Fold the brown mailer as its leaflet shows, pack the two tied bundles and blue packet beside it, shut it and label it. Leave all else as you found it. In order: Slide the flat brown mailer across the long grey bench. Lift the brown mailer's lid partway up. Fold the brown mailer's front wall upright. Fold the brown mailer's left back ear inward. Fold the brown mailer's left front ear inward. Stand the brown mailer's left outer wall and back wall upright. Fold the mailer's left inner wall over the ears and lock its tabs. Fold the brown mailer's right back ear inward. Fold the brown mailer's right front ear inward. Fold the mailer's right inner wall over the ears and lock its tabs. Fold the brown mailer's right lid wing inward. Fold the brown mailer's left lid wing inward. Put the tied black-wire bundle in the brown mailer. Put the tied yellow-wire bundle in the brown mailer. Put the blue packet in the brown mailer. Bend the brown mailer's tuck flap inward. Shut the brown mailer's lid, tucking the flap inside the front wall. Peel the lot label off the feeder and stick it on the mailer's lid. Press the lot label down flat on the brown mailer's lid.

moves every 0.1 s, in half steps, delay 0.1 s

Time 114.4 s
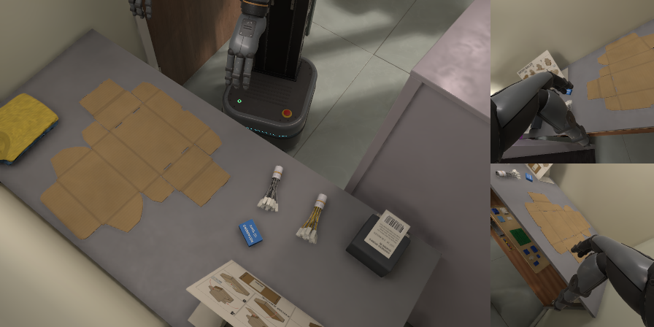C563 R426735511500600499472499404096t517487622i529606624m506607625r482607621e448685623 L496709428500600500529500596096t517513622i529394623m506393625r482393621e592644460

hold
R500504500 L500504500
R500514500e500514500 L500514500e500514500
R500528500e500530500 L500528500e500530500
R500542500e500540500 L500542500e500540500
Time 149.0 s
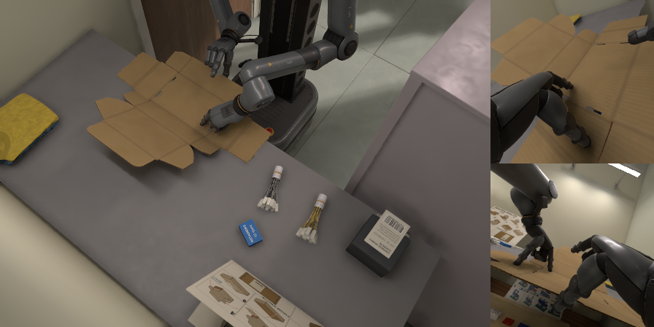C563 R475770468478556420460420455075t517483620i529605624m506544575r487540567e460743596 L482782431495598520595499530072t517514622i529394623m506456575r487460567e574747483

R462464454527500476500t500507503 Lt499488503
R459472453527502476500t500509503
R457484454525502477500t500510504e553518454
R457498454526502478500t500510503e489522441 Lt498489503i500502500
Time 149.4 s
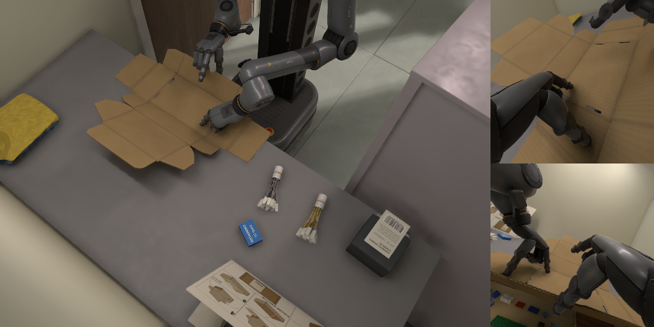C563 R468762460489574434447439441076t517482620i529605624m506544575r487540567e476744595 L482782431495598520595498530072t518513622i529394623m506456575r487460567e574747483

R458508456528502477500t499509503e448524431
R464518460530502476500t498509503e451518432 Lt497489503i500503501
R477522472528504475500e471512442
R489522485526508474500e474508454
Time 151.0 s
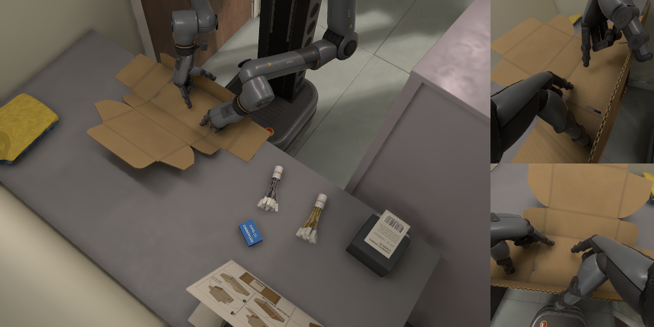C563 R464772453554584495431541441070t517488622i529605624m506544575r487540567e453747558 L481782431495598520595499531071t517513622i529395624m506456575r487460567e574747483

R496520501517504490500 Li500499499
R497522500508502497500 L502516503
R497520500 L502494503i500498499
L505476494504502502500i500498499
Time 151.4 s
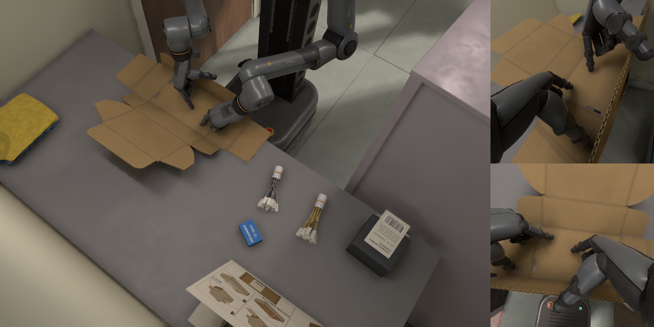C563 R464774454562579503434553447074t517484621i529604624m506544575r487540567e451746554 L482782431496598520595498531070t516511622i529394623m506456575r487460567e574747483

Rt501507502 L513476471513494508500i500497499
Rt501508503i500502499 L525486452523488511500t502506499i500498499
Rt501509503i500503499 L532494445527484510500t503509498e492496486
L531494443527484510500t503508498
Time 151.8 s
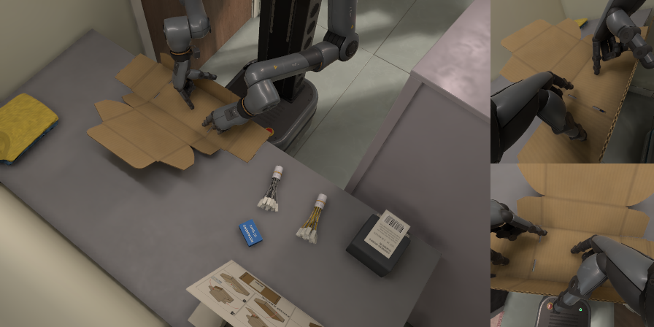C563 R464774454561579503434553447073t518484621i529603624m506544575r487540567e451746554 L485778427490595528594499534063t514505624i529395624m506456575r487460567e575746480

Rt500510504 L529496444527484510500i500498499
Rt500510503i500504498 L530496446526484508500
Rt500511504 L532496445526484508500
Rt500514505 L532498445524484510500
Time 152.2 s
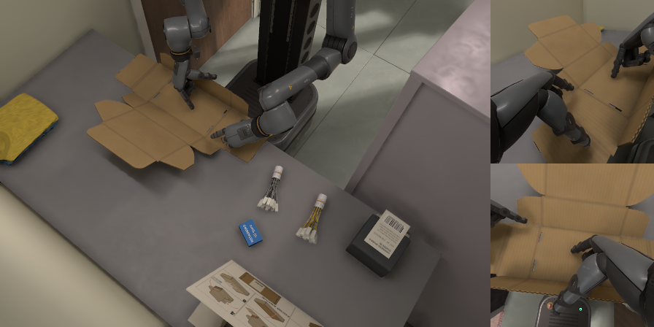C563 R464774454562579503434554447076t517482620i529604624m506544575r487540567e451746554 L492776414478586547589497546069t517512622i529399625m506456575r487460567e573744474

Rt500515505 L530498446525482511500
Rt500515504i500505498 L526498454523484508500
L514500472514492505500
Rt500515504 L503502490
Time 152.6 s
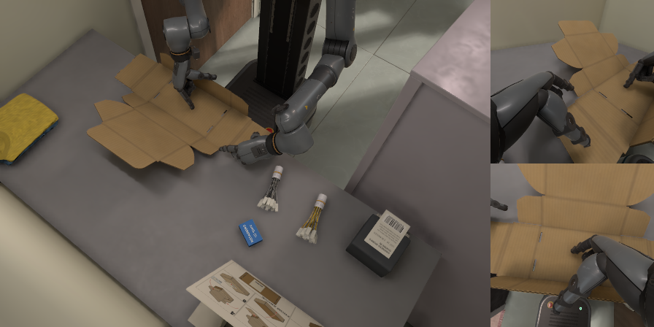C563 R464774454562578503435554447073t517485621i529604624m506544575r487540567e451746554 L497775405467576557583495555069t517512622i529399625m506456575r487460567e572743470

Ri501506498
hold
hold
Rt499512503
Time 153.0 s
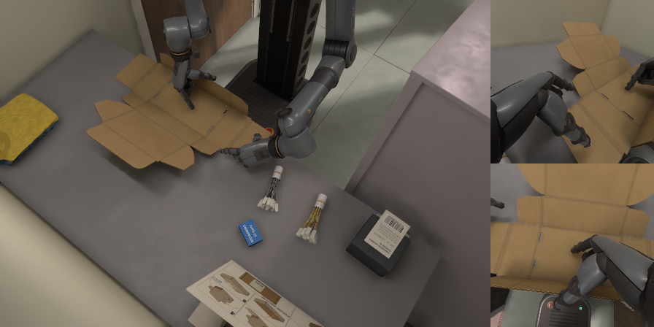C563 R464773454562579503435554447070t518488622i529605624m506544575r487540567e451746554 L498775405466575557583495556069t517512622i529399625m506456575r487460567e571743469

L498506494
hold
L496504495
hold
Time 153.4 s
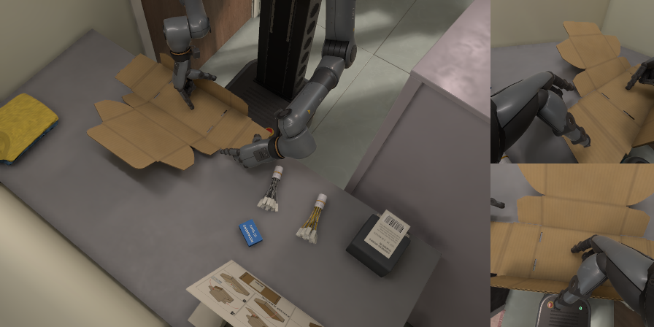C563 R464773454562578503435554447070t517488622i529605624m506544575r487540567e451746554 L498775404466575557583495555069t517512622i529399625m506456575r487460567e571743469

Rt499512503
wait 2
Ri501505498 L496508495
L487538485502498499500
L472562478502496499500
L454550501500496500500
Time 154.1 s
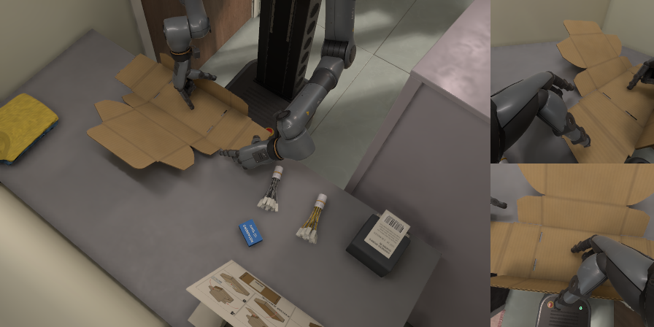C563 R465773454562578503435554447070t517488622i529606624m506544575r487540567e451746554 L497778403466574558583494556069t517512622i529399625m506456575r487460567e570742468

L445518530
L467486551
Rt499511502 L495466558
L491468556
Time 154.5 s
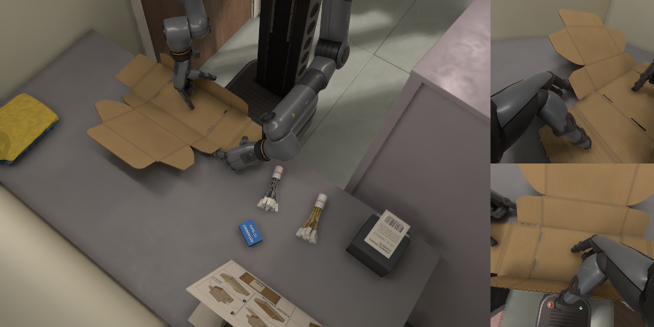C563 R464773454562578503435554447070t517488622i529606624m506544575r487540567e451746554 L488782408465574557582494557070t517514621i529399625m506456575r487460567e567744471

Rt499510502 L465482555i500495498
Rt499507502 L441494552
Rt499505501i500503499 L432502546i501494498
Rt499504501 L426510541502496499500i501494498e488504511
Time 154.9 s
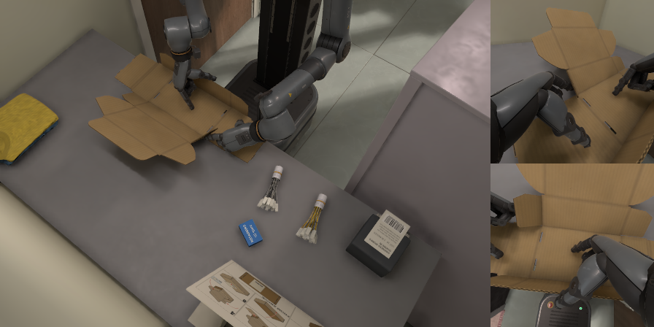C563 R465773454562579503434554447070t517489622i529607623m506544575r487540567e451746554 L483777419465575556581495558070t517513622i529398625m506456575r487460567e568747480

Rt499504500 L432512529500492500500i501494498e502500496
L485506496500496500500e525492477
Rt499503500i500502499 L541494468500504500500
Rt500503501 L572490460499506498500
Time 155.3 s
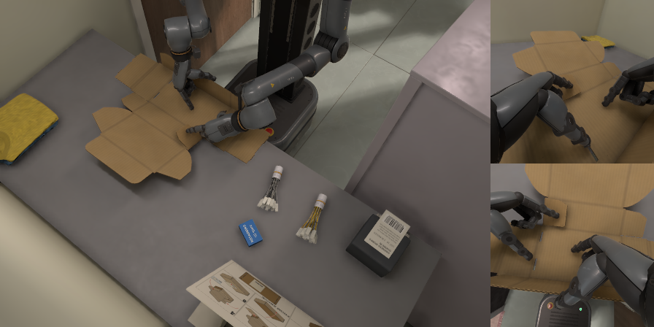C563 R464774454561579503434553447069t517490622i529606623m506544575r487540567e451746554 L472778425463575555579495560072t517513622i529392623m506456575r487460567e568747479

L581492471496506498500i500501500
L582496487494504495500i500503501
L581498503493500493500
L571504530495484496500i500502501
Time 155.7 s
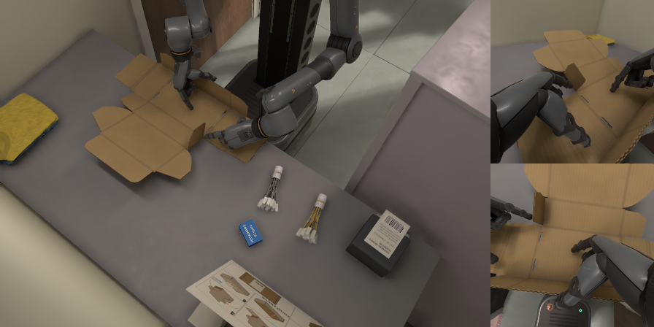C563 R464774454561579502433552447070t517488621i529606623m506544575r487540567e451746554 L489776420467577554582495558072t517513622i529393623m506456575r487460567e578745477

L549510551499470498500
Rt500504501i500502500 L508510551500464500500
L470506537500464500500
Ri500499500 L458504500502464499500
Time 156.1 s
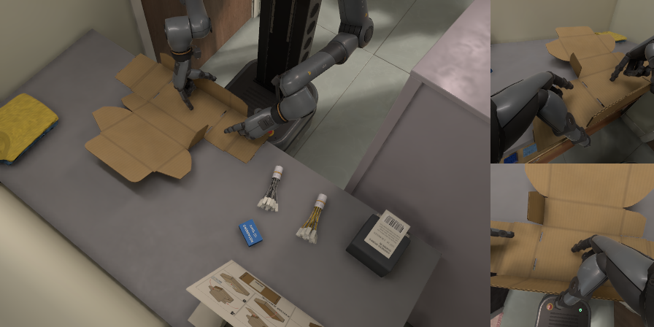C563 R464774454561579502434552447070t517489622i529607623m506544575r487540567e451746554 L499777428459579545570495572071t517513622i529395624m506456575r487460567e587745495

L468504469502464499500e467510516
L475506462500466500500e478506504
R498518504 L476506470500466500500t501500500e483504507
L475504489500464500500e484504522
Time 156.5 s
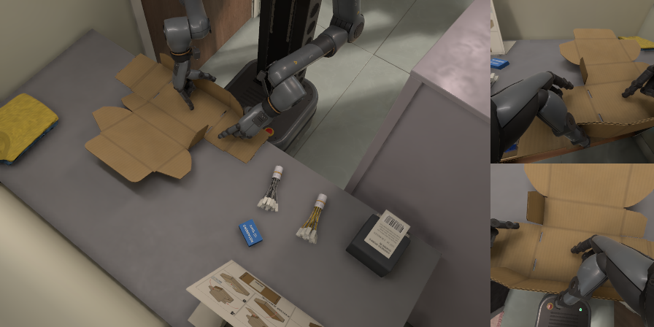C563 R464774454561579503434553447068t518489622i529604624m506544575r487540567e451746554 L491778424447579532546495589071t516513621i529395624m506456575r487460567e580748502

Ri500502499 L476502505500464500500e481502538
L474502519500464500500e475502550
L470502527500464500500e466500559
Ri500503499 L465502537500464500500t503500500e458498565
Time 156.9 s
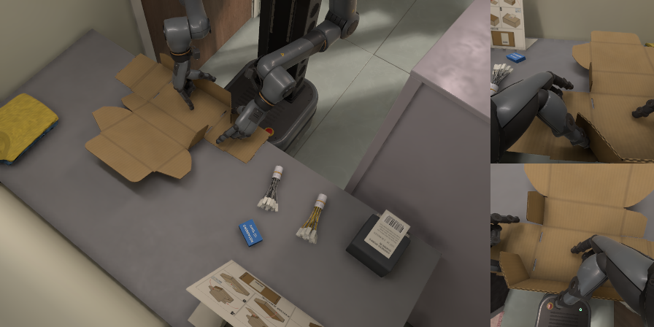C563 R464774454561579503434553447068t518489622i529604624m506544575r487540567e451746554 L487778424441579519524495597071t515513622i529395624m506456575r487460567e577748508

L463502544500466500500e458494568
L468500548500474500500e474490556
Rt499503500 L482498540500486500500t502502499e503492528
L515498494500506500500e563502450
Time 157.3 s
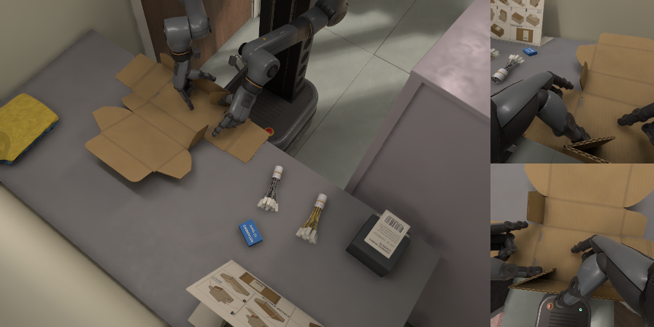C563 R464774454561579503434553446069t518489622i529606624m506544575r487540567e451746554 L480777432438579505501495600069t518511622i529395624m506456575r487460567e570747520

L546496447500522500500t500502499e604500388
Rt499503501 L559486438496530501500t499501499e608484393
L552476463491530504500t499501500e594470432
L542470500483528507500t498501501
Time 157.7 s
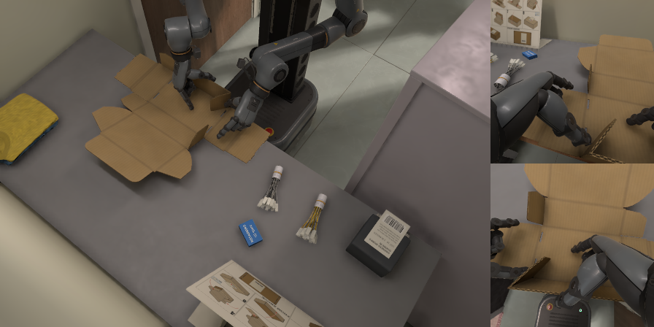C563 R464774454561579502434552446068t517490621i529605624m506544575r487540567e451746554 L487775427439579510512497599069t519511621i529395624m506456575r487460567e587746505

Rt500504501 L535468524478526511500t498502501
R498518504 L533476528472520513500
L530488525471514514500
Rt500503501i500501500 L529494523469512515500
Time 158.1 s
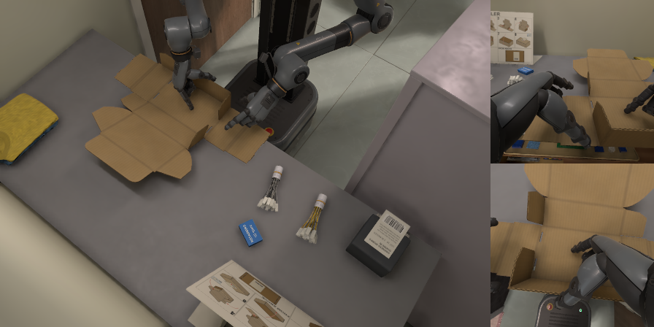C563 R464774454561579502434552446069t517490622i529606624m506544575r487540567e451746554 L495769430435576509530514594072t517514622i529395624m506456575r487460567e603737505

L529496523469510515500
L531500522469510515500
Rt501504501 L531502522469510515500
L530502521469510515500
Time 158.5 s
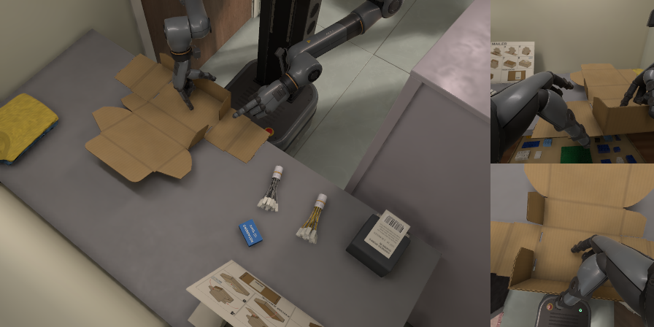C563 R464774454561579502434552446070t517489622i529606624m506544575r487540567e451746554 L502767435428569498534539586071t517513622i529395624m506456575r487460567e610731514

L530500518469510515500
L527502510469510515500
Ri500499500 L524504502469510515500
L521506495467510516500
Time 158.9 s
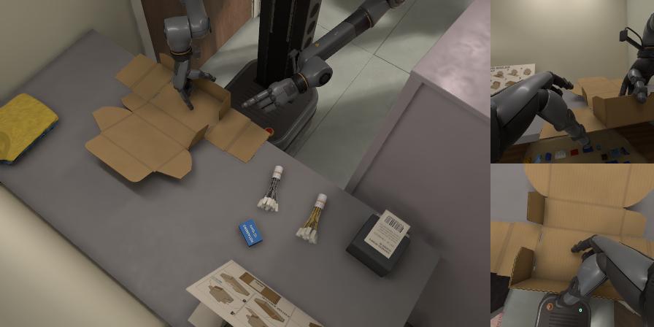C563 R464774454561579502434553446068t518490622i529606623m506544575r487540567e451746554 L509766439419558487535564569071t517513622i529395624m506456575r487460567e614726518

L518508487467508516500
L513510481468506513500
L511510475468506513500
Rt499503501 L512510472468506513500
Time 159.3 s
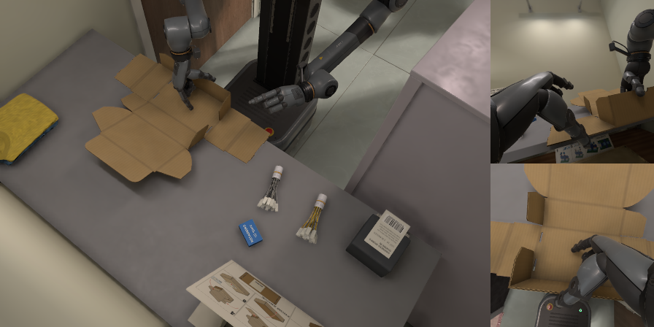C563 R464774454561579502434552446068t518490622i529606623m506544575r487540567e451746554 L512767436414546480531580551071t517513622i529395624m506456575r487460567e613728514

L512512472469506512500
Ri500498501 L506508481481504508500
Rt500504500i500498500
Rt500504500i500497500
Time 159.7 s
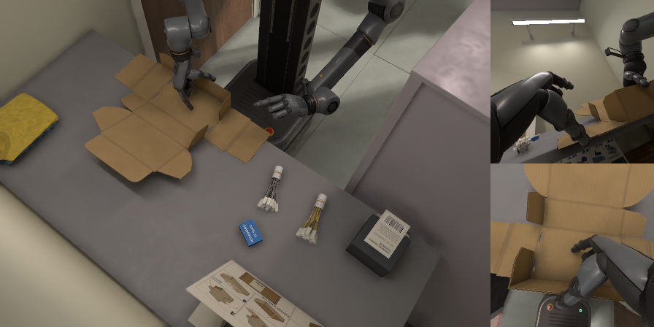C563 R464774454561579502434552447070t517488622i529606623m506544575r487540567e451746554 L515769431409533475525591532071t517513622i529395624m506456575r487460567e610732507

Rt500504501i500496501 L497500500500500500500
Ri499494502 L499502498
Ri499493502
Ri499491502
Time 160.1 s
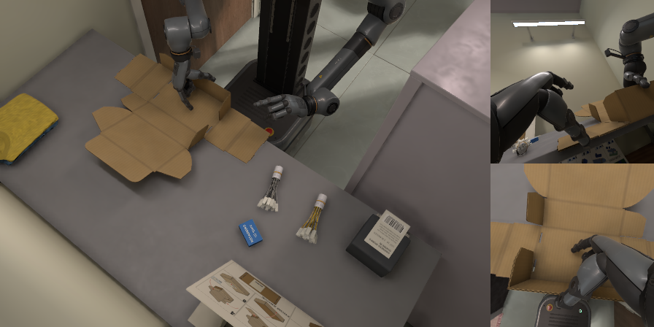C563 R464774453561580502433552446069t517489621i529605623m506544575r487540567e451746554 L514769431409533475525591532071t517513622i529395624m506456575r487460567e610732507

Ri499490503 L499500498
Ri499491503 L499506498498498501500
Ri499492502 L499524498491494504500
L496538498484490509500
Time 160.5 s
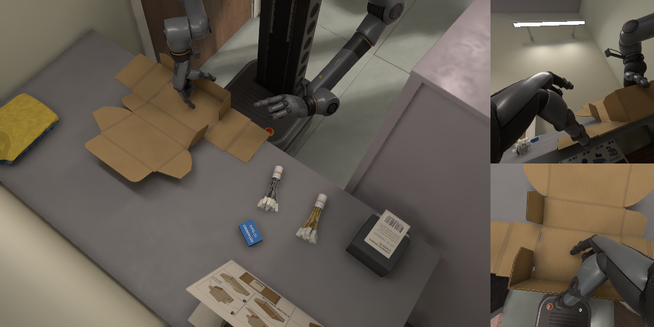C563 R464774454561579503434553447066t517489622i528598626m506544575r487540567e451746554 L514769431409533474524592532071t517513622i529395624m506456575r487460567e609733507

L490536493484490509500
Ri500499500 L484528482487492507500
Rt499503500i500501500 L478516469
Ri500502500 L475494466
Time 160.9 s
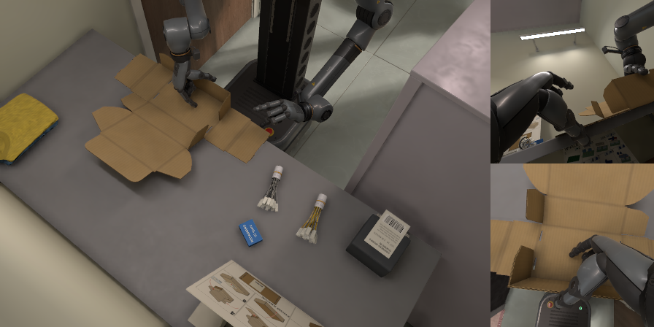C563 R464774454562578504435554447062t518489622i528592627m506544575r487540567e451746554 L513776429409524465516596523071t517513622i529395624m506456575r487460567e601739506

Rt498503500 L479452478
Ri500504499 L484416495502500499500
Ri500505499 L475406506504504499500
Ri501506499 L463412510510506500500
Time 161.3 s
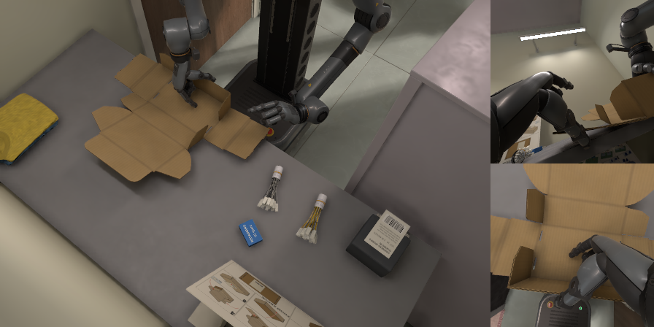C563 R464774454562578504435554447061t517490622i528592627m506544575r487540567e451746554 L508764425409524465517596523072t517514621i529395624m506456575r487460567e603737506

Ri501506499 L456426507516504501500t500498501
L459444505519500499500
Ri501506498 L467468502523490498500t501497501
Ri501507498 L476486498525480497500t501497501
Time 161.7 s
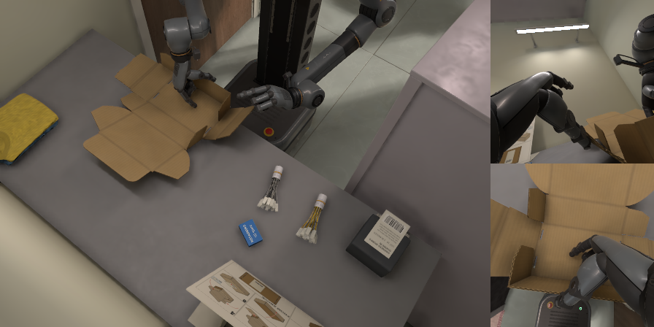C563 R464774454562579503434554447062t517490622i528594627m506544575r487540567e451746554 L500751427409528470518593532072t516514621i529395624m506456575r487460567e604736508

L479494495526476496500
L479496491526476496500t501497501
L479498491526478496500
L479500491528480495500
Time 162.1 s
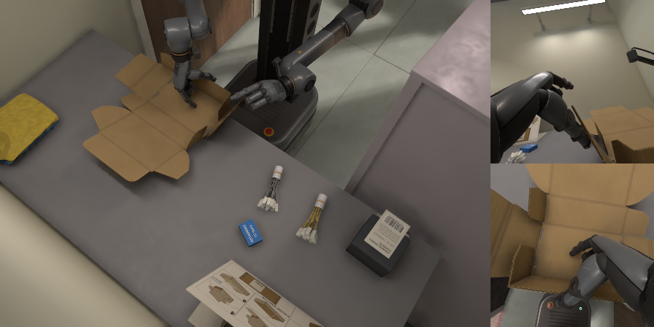C563 R465774454562579503434554447062t517491622i528595626m506544575r487540567e451746554 L496749426415537462514584552071t517513621i529395624m506456575r487460567e596739521

L480502490530484491500t501497500
L481506487531490488500
L481510487531494485500t501499500
L482512486531494485500t501501499
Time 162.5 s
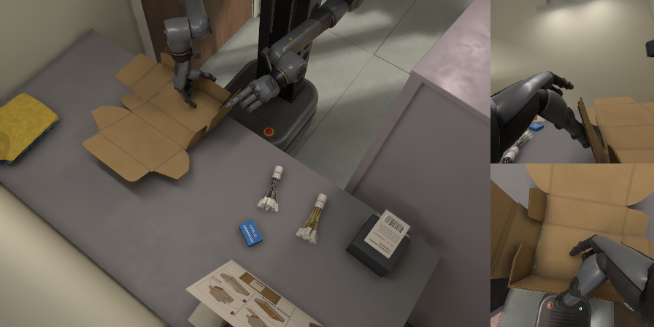C563 R465774454562579503434554447062t517490622i528595626m506544575r487540567e451746554 L492750424423552463512568572070t517512621i529395624m506456575r487460567e582741529

L482512486531494485500t500505498
Ri500505499 L482514488530496483500e467514482
Rt499502500 L482518488532500482500t501503499e492516459
L485518489533502484500e512518437
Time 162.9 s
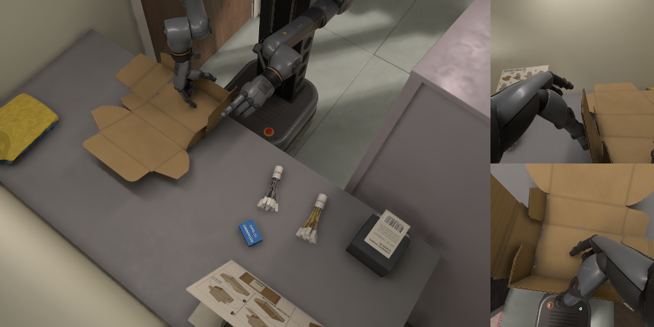C563 R464774454562579503434554447062t517490622i528595626m506544575r487540567e451746554 L490752422430566473516551584073t516515620i529395624m506456575r487460567e576743528

L485520489531506485500e525516422
Rt500501501i501504499 L484520492528508485500t501501500e531512413
L486520491530508483500e526506410
L486522491531510485500e511504416
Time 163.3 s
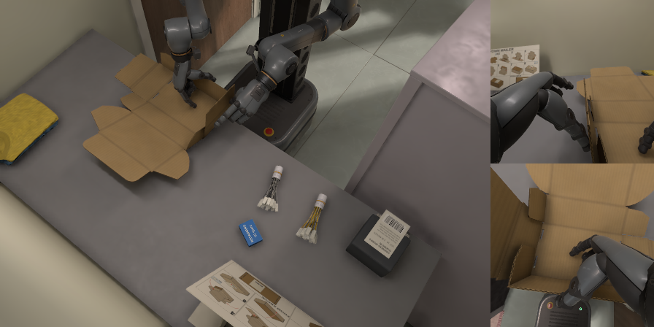C563 R464774454561579503434553447062t517490621i528595626m506544575r487540567e451746554 L487757421438578492524529593075t517517619i529395624m506456575r487460567e580747512

L484522492531510485500e494504427
L485520493527508486500
Rt499503500i500503500 L491510494516504491500
Ri500502500
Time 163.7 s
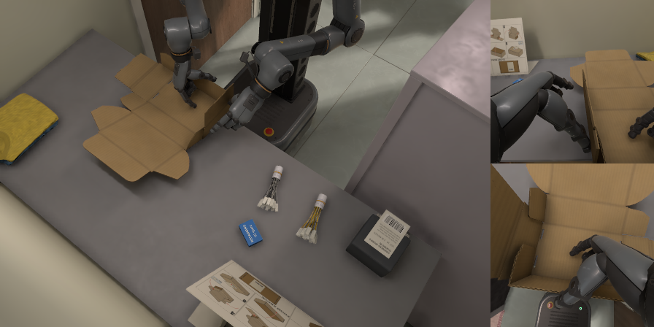C563 R465774454562579503434554447064t518489622i528595626m506544575r487540567e451746554 L484761420447583515533505594076t517518619i529395624m506456575r487460567e581747496

hold
Rt498503501
hold
Rt499503501
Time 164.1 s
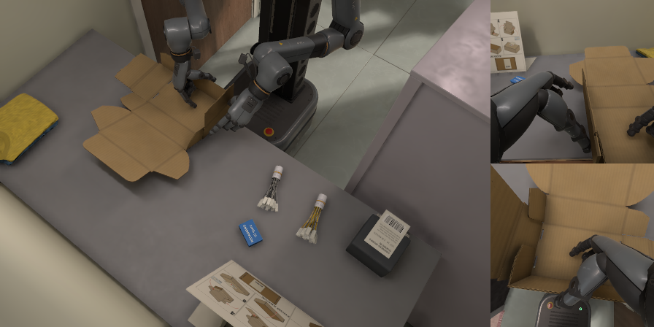C563 R464774454562579503434554447063t517490622i528594626m506544575r487540567e451746554 L484761420448584517533502594076t517518619i529395624m506456575r487460567e580747495

Ri500504499 L497500500t500499500
Rt499503500
hold
Rt499502500
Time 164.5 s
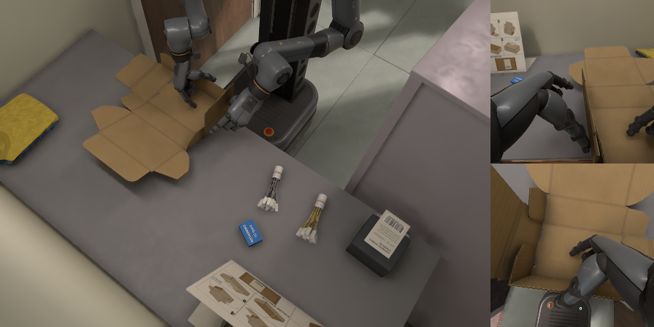C563 R464774454562579503434554447062t517491622i528595626m506544575r487540567e451746554 L484761420448584516533502594076t516518618i529395624m506456575r487460567e580747495

Rt499502501
Lt501499501
hold
L498502497503500500500t502500501
Rt499504500 L491512491514502502500t502500500
L484522485526504501500
Ri500502500 L480524480531506502500
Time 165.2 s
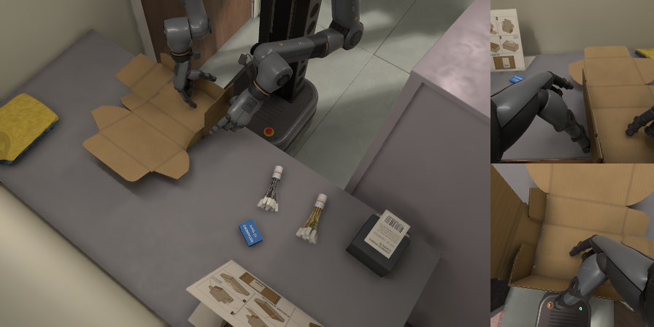C563 R465774454562579503434554447064t517489622i528595626m506544575r487540567e451746554 L483762420447583520534499594076t516518619i529395624m506456575r487460567e580747493

Rt499502501 L480524480532506504500
Rt499502501 L482526481532504504500
L482526481532504504500
L482526481532504504500
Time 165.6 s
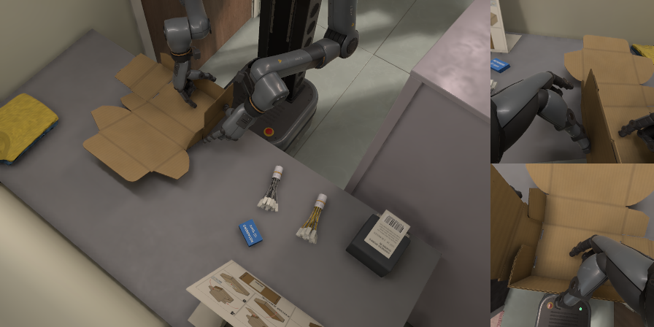C563 R464774454561579503434553447063t517489622i528594626m506544575r487540567e451746554 L480767417447574541538478590077t517519618i529395624m506456575r487460567e575747484

Ri500503499 L482526481532506504500
Rt499502500i500504499 L482526481531506502500
L479526481531506502500
L472528478530508501500
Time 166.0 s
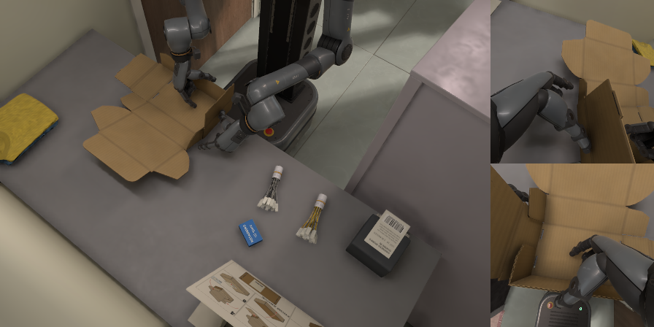C563 R464774454562579503434554447062t517491622i528595626m506544575r487540567e451746554 L476772414447560560543458580076t517518618i529395624m506456575r487460567e568745475

Rt499502501 L465526479526514498500t500499501
Rt500502501 L468516483513522501500
L475508493501528504500
Rt500504501 L481504501495530506500
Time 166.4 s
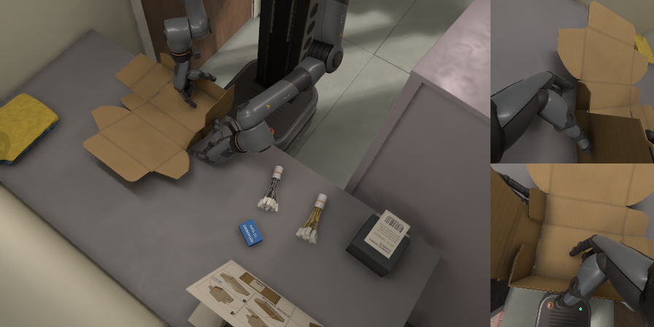C563 R464774454562579503434554447064t517489622i528594626m506544575r487540567e451746554 L470776411455547575552446566077t516519618i529395624m506456575r487460567e559741463

L485500506493528507500
L500488520489514513500
Rt499503500i500504499 L515474534487500517500
L526468546495494506500
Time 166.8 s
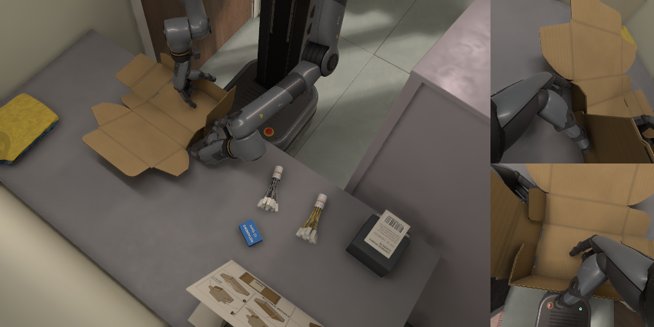C563 R464774454562579503434554447063t518489622i528594626m506544575r487540567e451746554 L468775412465549580567453558076t516518619i529394624m506456575r487460567e556738460

Ri501505499 L526472546505492494500t501500500
L520480538512492486500
L514484529515492484500i499504502
L505488521519488482500
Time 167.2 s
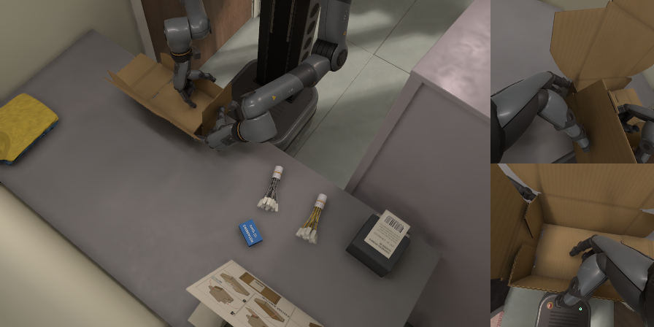C563 R464774454561579503434553447062t517491622i528595626m506544575r487540567e451746554 L473769420461549578563452561076t516517619i529392623m506456575r487460567e564743468

L499492513519482482500
L495496511511476487500t502500500i500505502
L495500514504470495500
L496504515498468501500t502500500
